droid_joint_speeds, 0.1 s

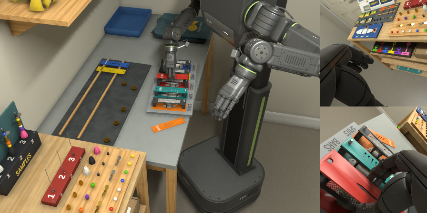R joints -45 38 -3 133 46 -48 -35, 228 -189 897, 1 2 -100, 60 80 2, 33, tips 13 14 104, 20 60 105, 5 60 106, -8 35 47, -18 35 43. L joints 117 104 -102 136 -109 77 -137, 380 390 1206, 0 0 -100, -99 -17 0, 81, tips 13 10 103, 18 -89 104, 3 -90 105, -11 -90 102, -24 -88 86. Torso joints 874. Base. Camera 958 1016 1963, -35 -65 -67, -87 49 -2

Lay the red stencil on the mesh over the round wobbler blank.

[0.01, 0.00, -0.04, -0.06, -0.03, 0.03, -0.06, 0.77, 0.000, 0.000, 0.000, 0.000, 0.000, 0.000, 0.003, -0.009, -0.002, 0.000, 0.000, 0.000, 0.000, 0.000, 0.000, 0.00, 0.00, 0.00, 0.00, 0.00, 0.00, 0.00, 0.00, 0.000, 0.000, 0.000, 0.000, 0.000, 0.000, 0.000, 0.000, 0.000, 0.000, 0.000, 0.000, 0.000, 0.000, 0.000, 0.000, 0.000, 0.000, 0.00]
